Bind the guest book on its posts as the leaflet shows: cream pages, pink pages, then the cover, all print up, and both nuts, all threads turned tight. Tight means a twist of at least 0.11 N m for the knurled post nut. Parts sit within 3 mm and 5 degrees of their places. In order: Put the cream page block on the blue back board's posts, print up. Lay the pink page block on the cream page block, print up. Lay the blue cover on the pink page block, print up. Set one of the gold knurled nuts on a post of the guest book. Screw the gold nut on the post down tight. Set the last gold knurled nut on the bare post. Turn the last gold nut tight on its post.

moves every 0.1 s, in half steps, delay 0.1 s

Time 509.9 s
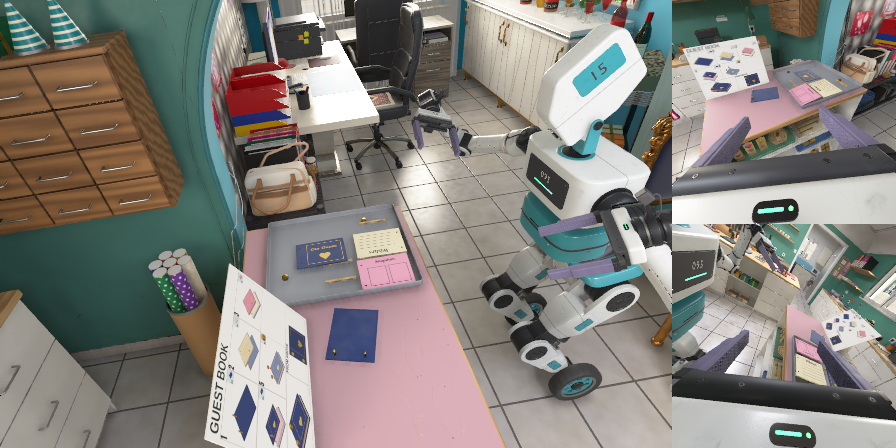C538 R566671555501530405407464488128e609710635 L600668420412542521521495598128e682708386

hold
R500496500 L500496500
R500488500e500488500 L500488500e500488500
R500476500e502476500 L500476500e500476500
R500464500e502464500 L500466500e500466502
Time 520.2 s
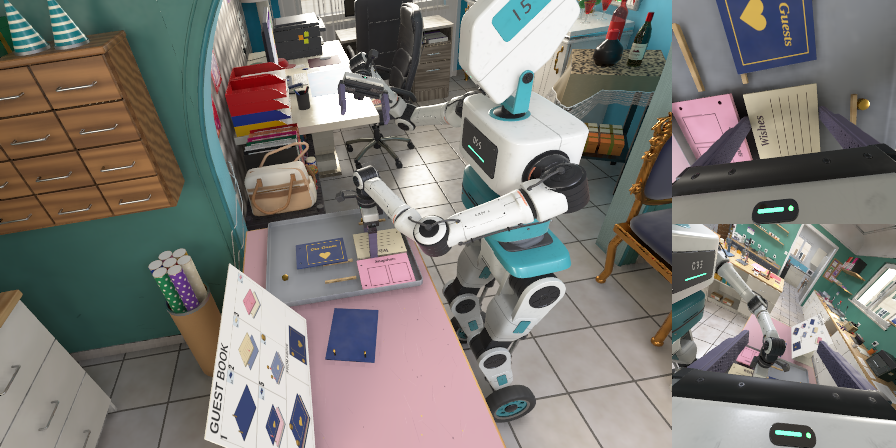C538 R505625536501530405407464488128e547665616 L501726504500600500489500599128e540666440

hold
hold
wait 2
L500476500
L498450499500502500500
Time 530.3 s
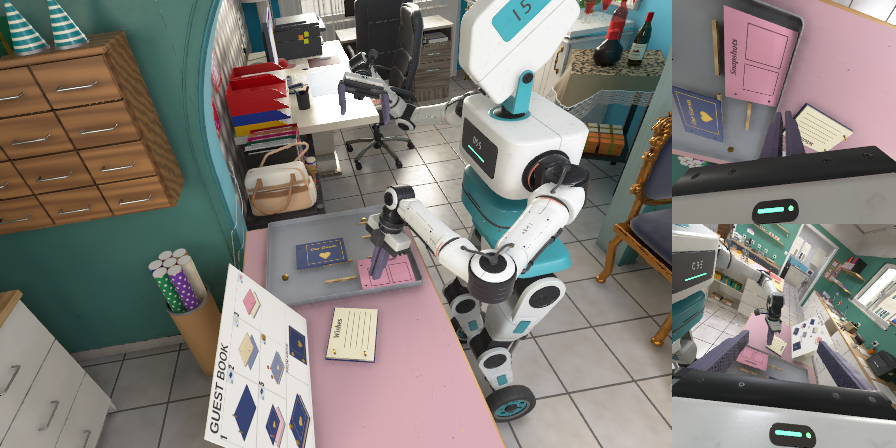C538 R505625536501530405407464488128e547665616 L503708451470595496546511412002e557648387

L523516538486534509500
L523516536486532509500
L522514534488530509500
L517512527491524506500
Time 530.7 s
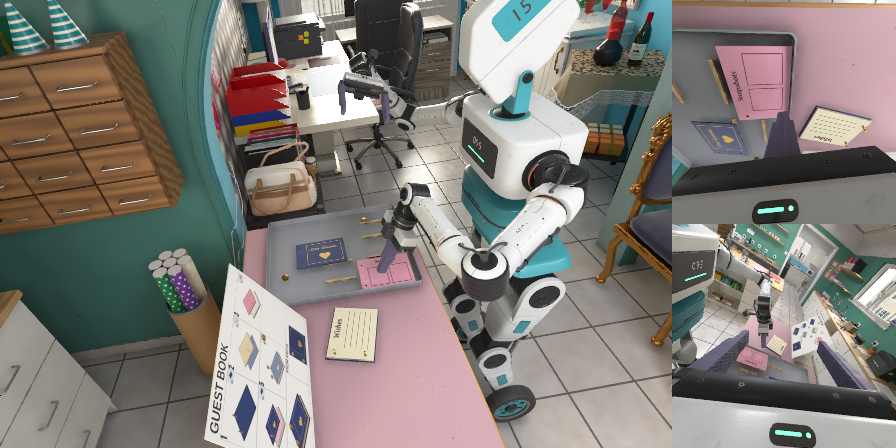C538 R505625536501530405407464488128e547665616 L507711457462592495525505403000e555649389

L512510518493516504500
L506506509
hold
L500500500500500500500
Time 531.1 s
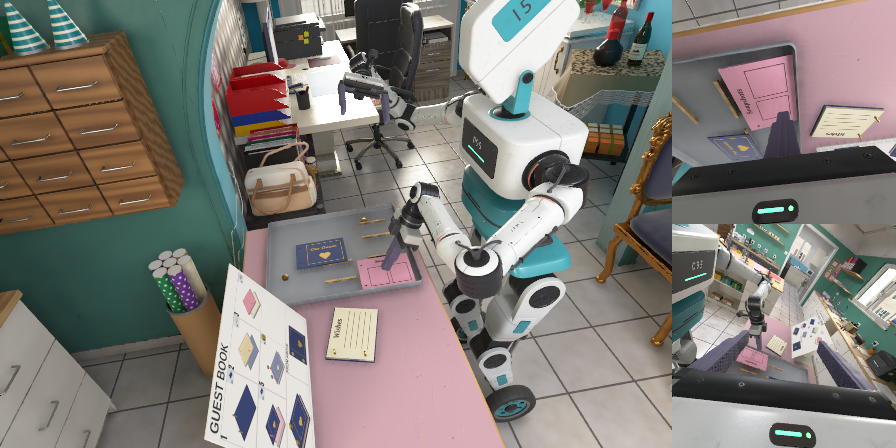C538 R505625536501530405407464488128e547665616 L510713462458591494513500401000e553650392

hold
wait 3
L500520500
L498542500
L498546500
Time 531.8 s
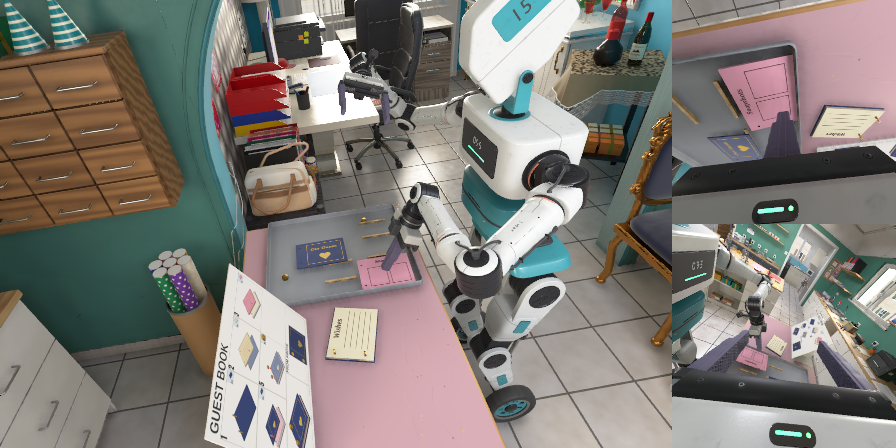C538 R505625536501530405407464488128e547665616 L510715462458591494513500401000e553651392

L500540500
L500530502
L500522502
L500510500
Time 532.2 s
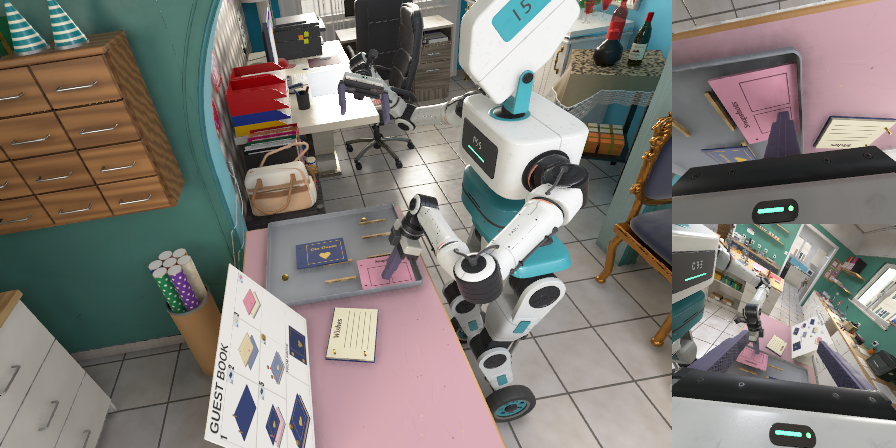C538 R505625536501530405407464488128e547665616 L510724462458591494513500401000e554656393

hold
L498502511
L497500521
L496500528
